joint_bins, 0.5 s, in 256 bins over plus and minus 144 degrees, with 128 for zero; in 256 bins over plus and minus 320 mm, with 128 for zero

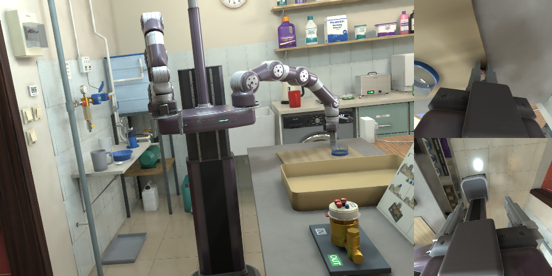R joints -6 -8 32 123 0 33 6, 310 -161 1133, 0 0 -100, 0 -100 0, 94. L joints 117 77 16 41 1 46 123, -179 663 881, 1 1 -100, -87 48 -1, 14. Torso joints 852. Base. Camera 1798 -42 1394, -98 2 -20, 4 99 -11

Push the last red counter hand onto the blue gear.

128 128 128 128 128 128 127 255 127 116 133 137 128 126 125 19 128 128 128 128
